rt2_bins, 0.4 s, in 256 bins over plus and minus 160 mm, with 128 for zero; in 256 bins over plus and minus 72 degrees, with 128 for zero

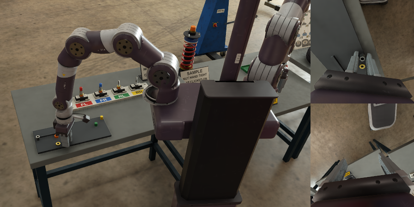R 269 -365 229, 0 0 -100, 0 100 0, 94. L 151 554 26, 0 0 -100, -97 22 0, 25. Base. Camera -859 378 1013, 78 -15 -60, -12 -99 9

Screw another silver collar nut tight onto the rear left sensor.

0 128 128 128 128 128 128 0 130 127 134 128 128 128 232 128 128 128
